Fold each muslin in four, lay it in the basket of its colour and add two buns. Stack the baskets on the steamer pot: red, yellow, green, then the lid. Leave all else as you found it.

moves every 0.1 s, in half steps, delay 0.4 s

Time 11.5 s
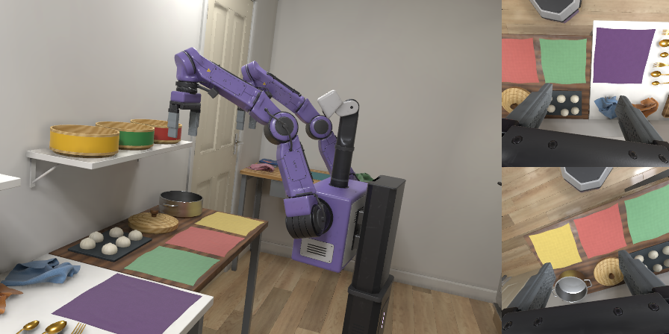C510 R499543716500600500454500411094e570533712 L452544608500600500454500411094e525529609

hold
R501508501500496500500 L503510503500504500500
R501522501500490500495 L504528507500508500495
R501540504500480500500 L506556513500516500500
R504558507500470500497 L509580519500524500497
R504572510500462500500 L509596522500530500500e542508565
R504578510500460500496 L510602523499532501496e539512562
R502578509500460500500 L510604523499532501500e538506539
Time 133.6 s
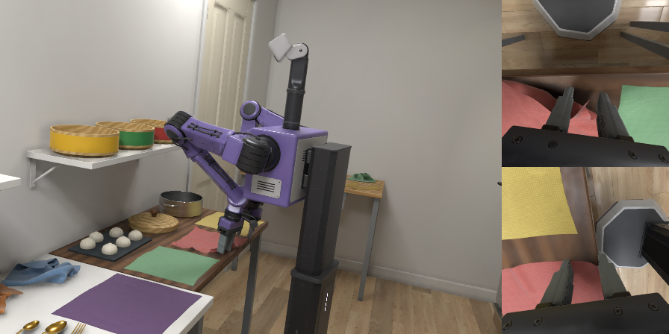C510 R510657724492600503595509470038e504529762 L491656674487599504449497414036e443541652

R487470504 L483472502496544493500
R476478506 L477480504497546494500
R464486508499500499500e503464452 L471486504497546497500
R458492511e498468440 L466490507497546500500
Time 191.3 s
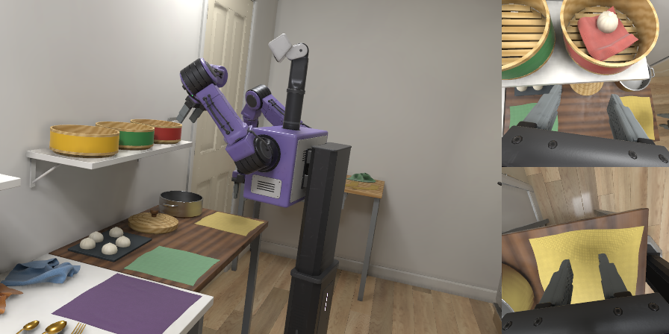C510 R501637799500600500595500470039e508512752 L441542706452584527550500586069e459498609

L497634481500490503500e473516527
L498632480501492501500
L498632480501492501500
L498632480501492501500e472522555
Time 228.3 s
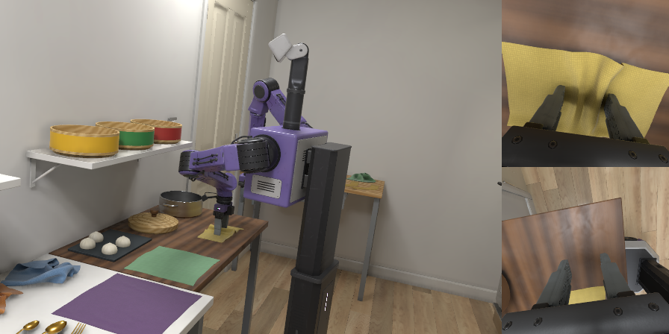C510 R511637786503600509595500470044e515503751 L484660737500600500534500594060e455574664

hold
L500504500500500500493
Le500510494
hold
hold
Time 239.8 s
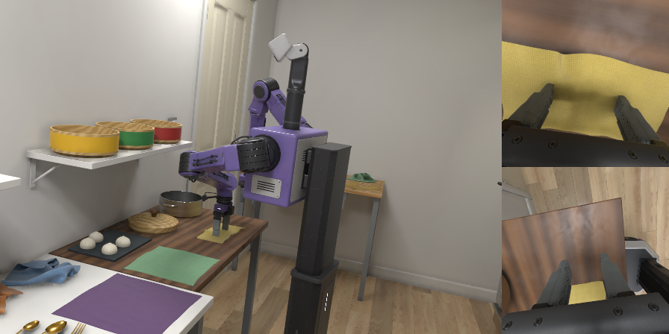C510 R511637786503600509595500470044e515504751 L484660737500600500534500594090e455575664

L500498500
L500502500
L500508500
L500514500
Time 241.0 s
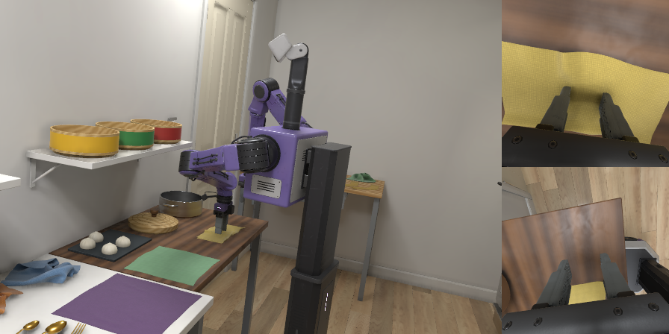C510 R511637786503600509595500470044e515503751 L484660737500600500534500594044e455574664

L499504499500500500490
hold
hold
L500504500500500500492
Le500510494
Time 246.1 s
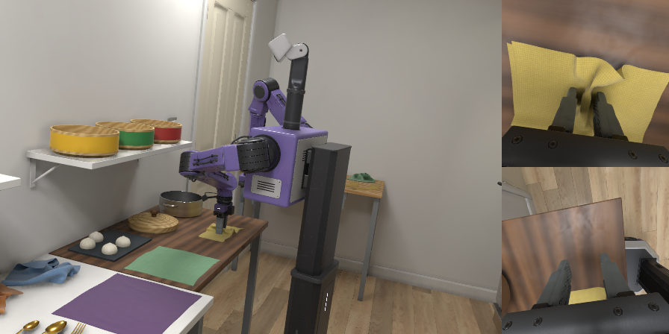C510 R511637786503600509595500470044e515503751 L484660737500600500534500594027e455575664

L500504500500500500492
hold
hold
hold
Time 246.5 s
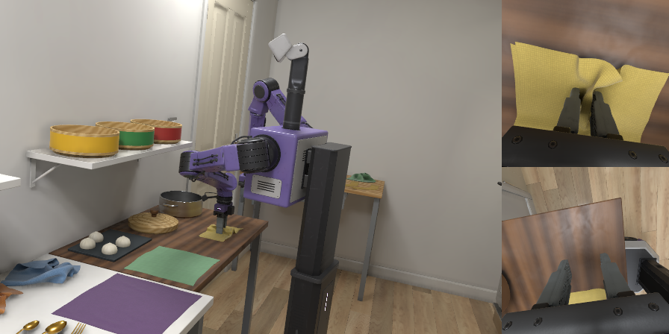C510 R511637786502600509595500470044e515503751 L484660737500600500534500594020e455575664

hold
hold
L499504499500500500496
L499502499
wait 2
L500502500500500500495
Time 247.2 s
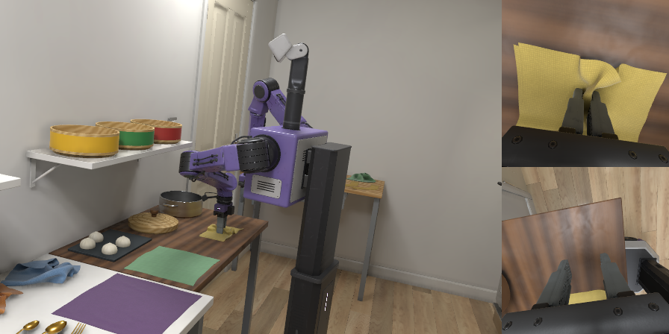C510 R511637786503600509595500470044e515503751 L484660737500600500534500594012e455575664

L500502500500500500495
hold
L499500499
hold
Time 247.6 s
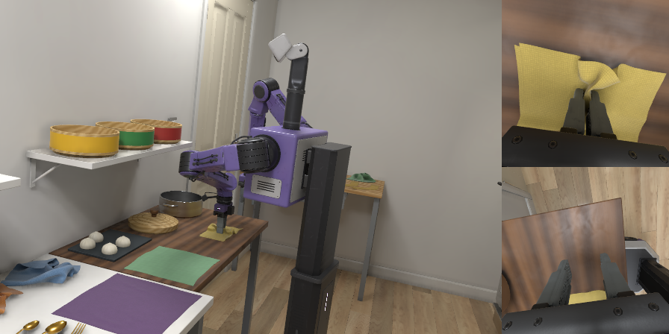C510 R511637786503600509595500470044e515504751 L484660737500600500534500594008e455575664

hold
L500500500
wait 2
L500494500
L500486500
L500476500e493492495
L500468500
L500464500
L500462500
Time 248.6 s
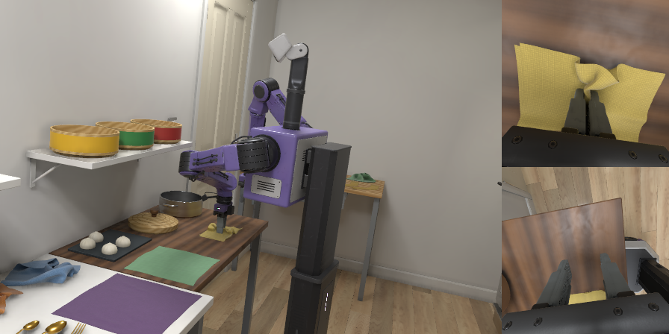C510 R511637786503600509595500470044e515503751 L484660737500600500534500594007e455575664

L501462499
L500464500
L500468500
L500476500
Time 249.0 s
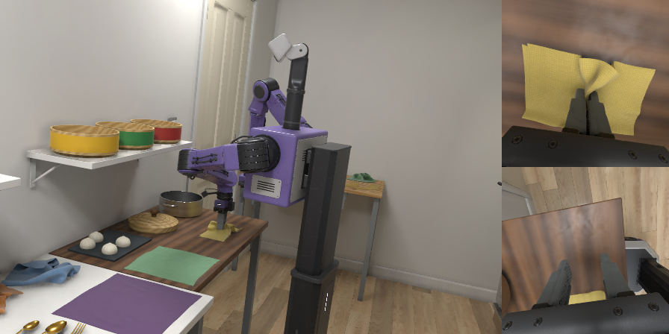C510 R511637786503600509595500470044e515503751 L484655737500600500534500594007e454572664

L500486500e497498497
hold
hold
hold
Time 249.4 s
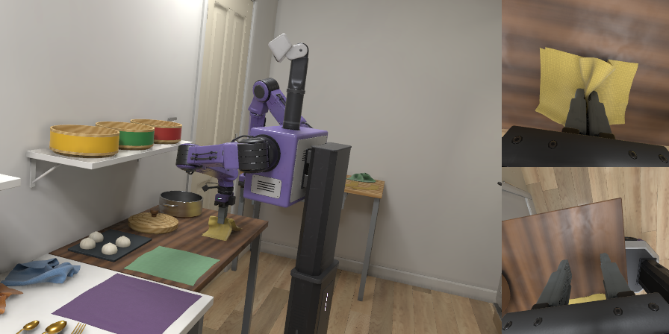C510 R511637786503600509595500470044e515503751 L484648737500600500534500594007e452568663

hold
hold
L501490499
L501480499
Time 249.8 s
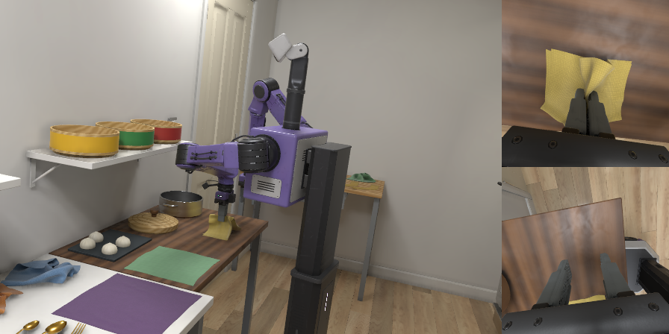C510 R511637786503600509595500470044e515503751 L484647737500600500534500594007e452568663

L500464500
L500454500
L499448499e490472495
L497446497e490470495
L493442493e486472488
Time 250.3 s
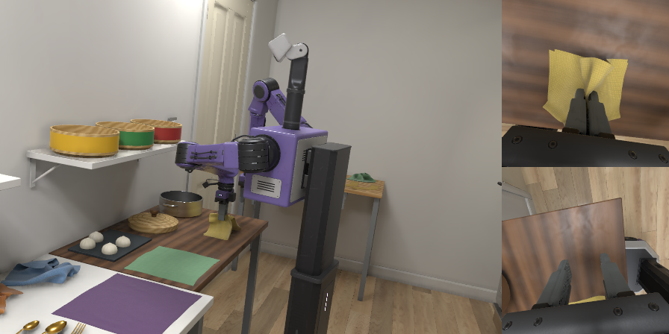C510 R511637786503600509595500470044e515503751 L484645737500600500534500594007e452567663

L489436488500498500500
L484432479500496500500
L477430472
L472428466500496500500e472454460
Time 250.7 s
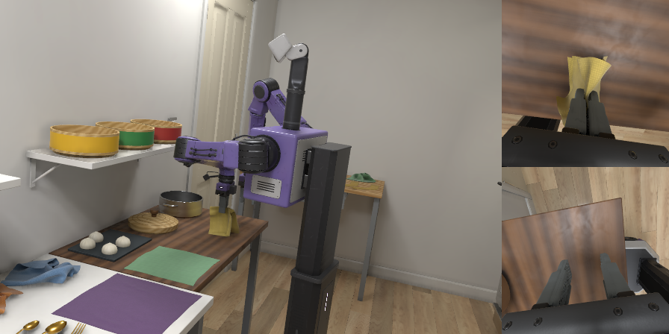C510 R511637786503600509595500470044e515504751 L484636737500600500534500594007e450562662

L471430464499496499500e474462459
L475440469
L481454476497496500500
L489472488499498501500
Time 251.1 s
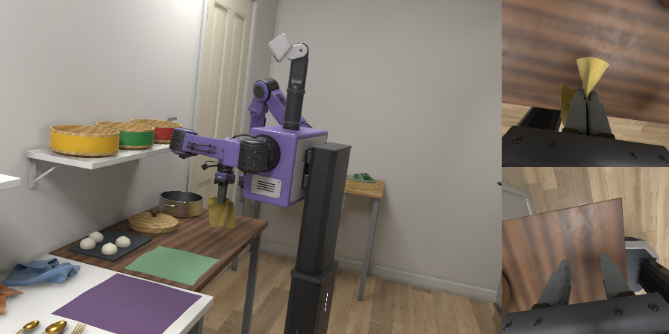C510 R511637786503600509595500470044e515504751 L481624733500600501532499595007e447555659

hold
hold
hold
hold
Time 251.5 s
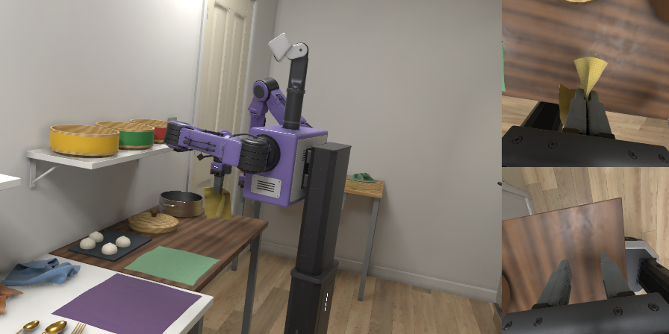C510 R510637786503600509595500470044e515503751 L477614728500600501530499595007e443548652

hold
hold
L501500499
hold
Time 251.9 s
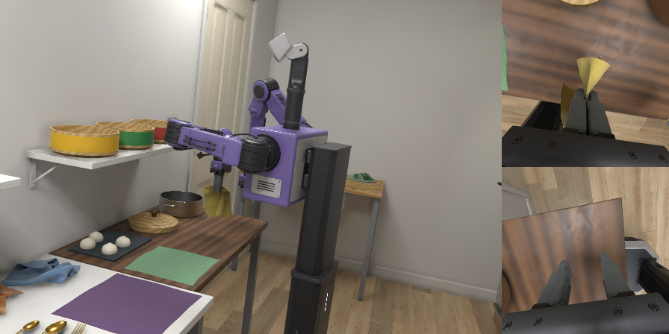C510 R511637786503600509595500470044e515503751 L476613728500600500530500595007e442547652

hold
hold
hold
hold
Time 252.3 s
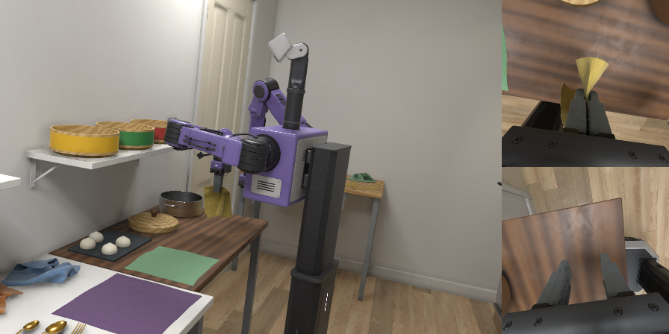C510 R511637786503600509595500470044e515503751 L477613728500600500530500595007e442547652

hold
hold
hold
hold
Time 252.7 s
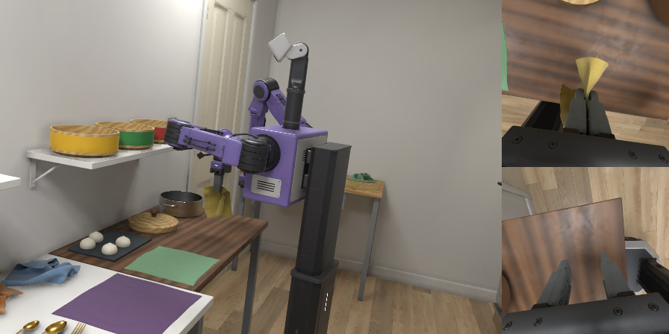C510 R511637786503600509595500470044e515503751 L477613728500600500530500595007e442547652

L492486485
L485468471500502500500
L473444449e477472445
L467428433500504500500
L462418421500504500500
L461414417500506500500
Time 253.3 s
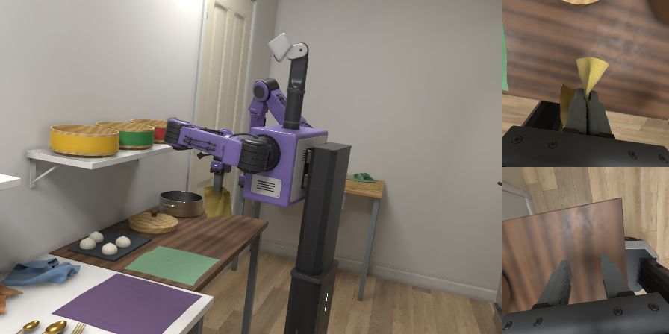C510 R511637786503600509595500470044e515503751 L476613727500600500530500595007e442547651

L461414417e487456407
L460414420499506499500e492462408
L460414420e499464409
L459414418497506500500e505464410
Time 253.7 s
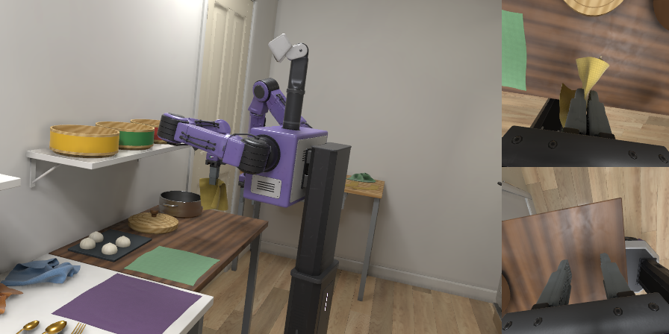C510 R510637786503600509595500470044e515504751 L471602717500600501532499595007e438541640

L461414417
L461414417497504500500
L459416418497504500500
L459416418499506499500
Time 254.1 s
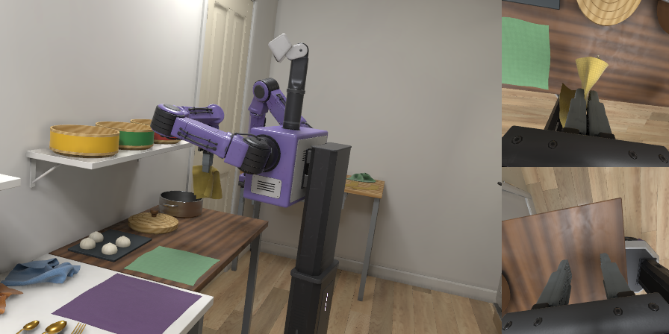C510 R511637786503600509595500470044e515504751 L464587703500600501535499594007e436533623

L456416418499506501500
L453416418499506501500e528484426
L451418418495506507500e529484434
L446422416492506510500
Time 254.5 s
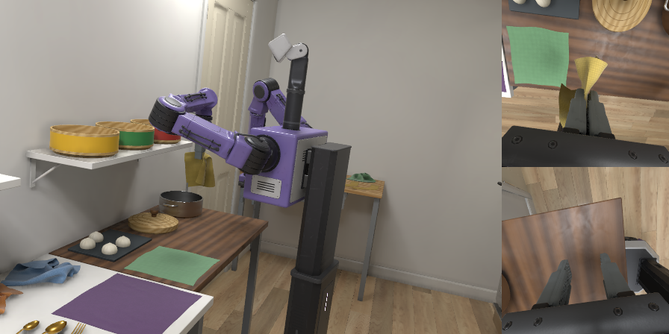C510 R511637786503600509595500470044e515504751 L457572688500600501537499593007e439528607

L444424416492506512500
L441424416492506512500
L439424415492506515500
L439424415492508515500e549468453
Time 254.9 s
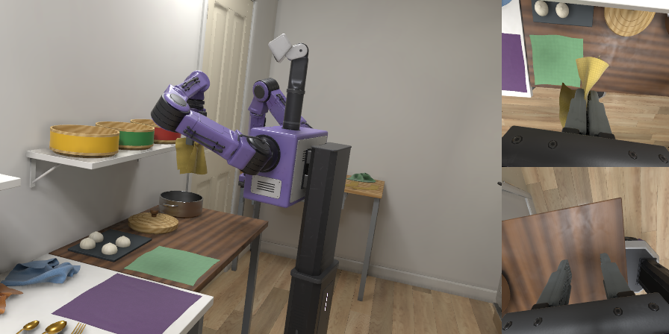C510 R511637786503600509595500470044e515504751 L449557674499600501540500591007e444524593

L439426415492508515500e552466456
L439426415492506515500
L434428417492506515500
L428430420491506516500e535478479
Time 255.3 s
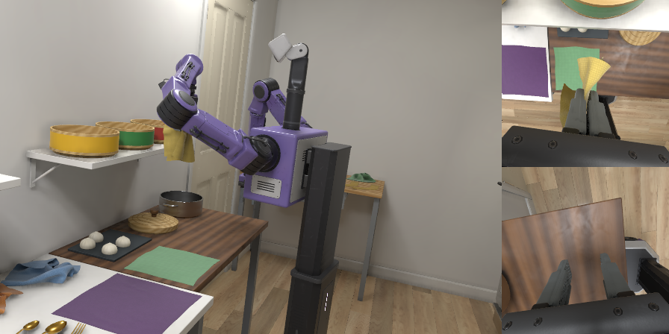C510 R511637786503600509595500470044e515504751 L440544659491600497544507590007e450521584

L416440428488506516500e529476490
L407450436486504518500e520474501
L397466448482500519500e505478514
L390478459479498519500e492484526
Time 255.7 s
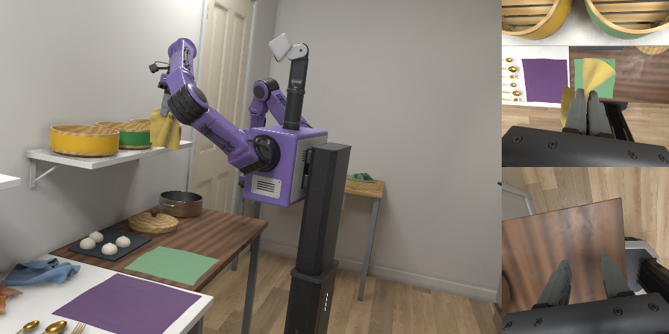C510 R511637786503600509595500470044e515504751 L429532645482598494546514587007e458516576

L387490470476498519500e481490536
L384496478476498519500e472496541
L385500482478498520500e468500542
L386500481479496519500e465506542
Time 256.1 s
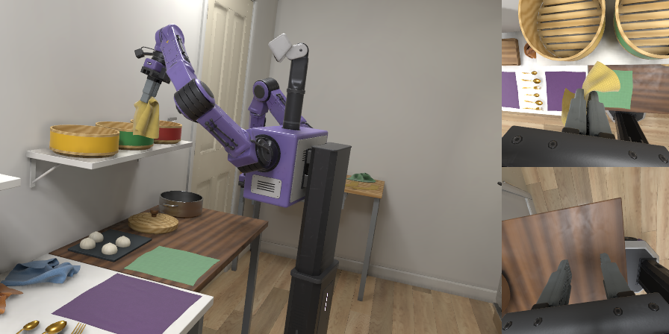C510 R511636786503600509595500470044e515503751 L414522633473595487547525585007e462512576

L387500476478498520500e467510541
L390500467478498520500e465516536
L399502459478498520500
L409502453481496517500
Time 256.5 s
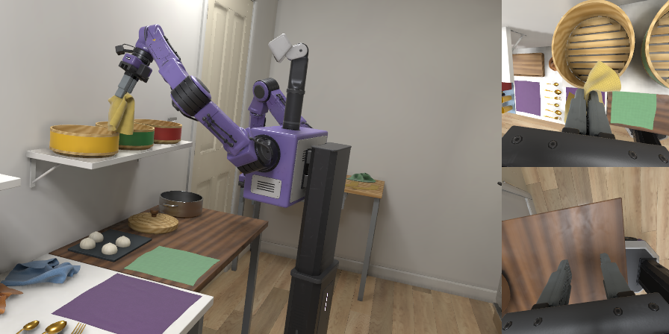C510 R510637786503600509595500470044e515503751 L394521628464590474543540581007e458511582

L422504446482496516500
L432502440485496516500
L443504436485496516500
L447502432485496516500
